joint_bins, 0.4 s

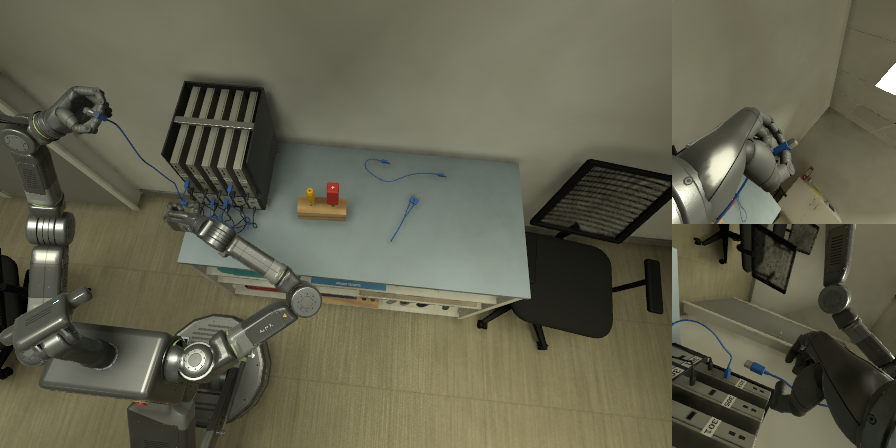R joints 91 54 -56 120 97 -44 -73, 498 -70 325, 84 40 -36, -43 90 0, 18, tips 17 24 106, 17 70 108, 6 44 74, -10 40 66, -21 39 59. L joints 118 2 -24 49 98 -54 53, 513 -67 737, -34 -94 6, -89 30 -35, 2, tips 18 -34 107, 19 -56 107, 6 -46 63, -10 -43 55, -22 -42 51. Torso joints 195. Base. Camera 97 -587 1354, 35 3 -93, 11 -99 1

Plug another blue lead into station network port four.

140 115 109 154 17 109 249 50 128 128 128 128 128 128 128 128 128 128 128 128 128 128 128 128 128 128 128 128 128 128 0 128 128 128 128 128 128 128 128 128 128 128 128 128 128 128 128 128 128 128
